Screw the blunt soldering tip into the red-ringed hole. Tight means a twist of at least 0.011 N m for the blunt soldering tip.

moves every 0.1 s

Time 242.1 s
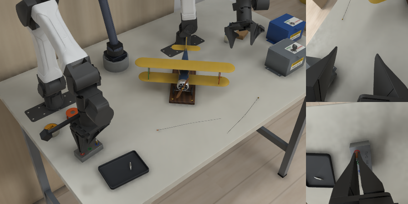C541 R452709431504600503436500576006 L587689541498567426411533532075

R502500508506600504500
R501500505505603504500
R501499502503604504500
R503499501503604504500
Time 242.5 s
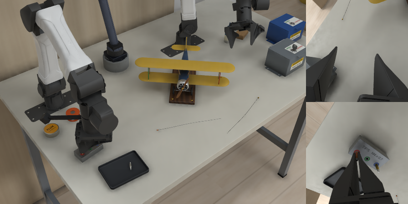C541 R451709431504600503508497600006 L587689541498567426411533532075

R504499500503604504500
R505499498503603504500
R505499497503603503500
R505498495502603502500
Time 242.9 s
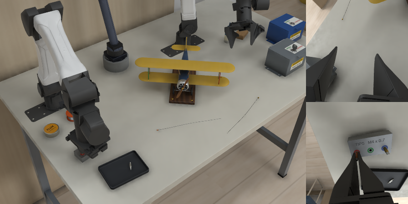C541 R451708430504600502579496562006 L587689541498567426411533532075

R505498494501603501500
R504498493501604500500
R503498492501604500500
R501498492501604501500
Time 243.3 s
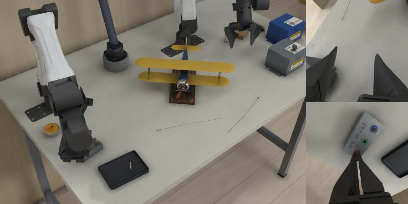C541 R452708429504600501599497484006 L587689541498567426411533532075

R500499491501604501500
R498499492502604501500
R496500492501601501500
R497500495501593501500
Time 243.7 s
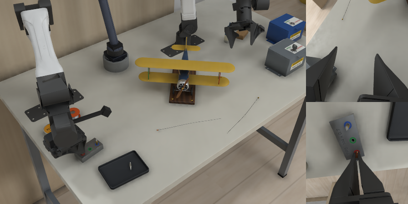C541 R452708429503600501556499417006 L587689541498567426411533532075

R498501498501581501500
R498501501501561501500
R499501503501540501500
hold
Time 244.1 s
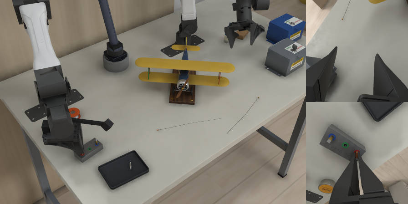C541 R452708430504600500499500400006 L587689541498567426411533532075

hold
R499500502500499500512
R499499502499486499500
R498498503499468498500
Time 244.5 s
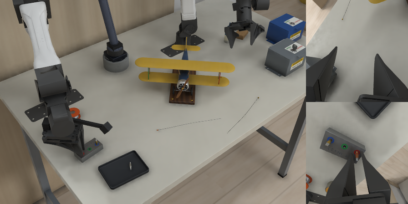C541 R452708430504600501491501400018 L587689541498567426411533532075

R497497503499450497500
R498497503499431497500
R500497501498417497500
R500498502497407497500
